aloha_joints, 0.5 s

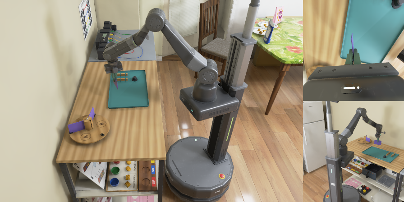R joints 29 53 67 0 60 -122, 552 -349 147, 0 1 -100, -100 -4 0, 2. Torso joints 539. Base. Camera 834 1045 1089, -29 -72 -63, -93 37 0
[0.511, 0.926, 1.177, 0.007, 1.040, -2.127, 0.02, 0.539, 0.000, 0.000, 0.000]

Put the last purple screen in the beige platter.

[0.306, 0.922, 1.144, 0.003, 1.080, -2.096, 0.00, 0.539, 0.000, 0.000, 0.000]
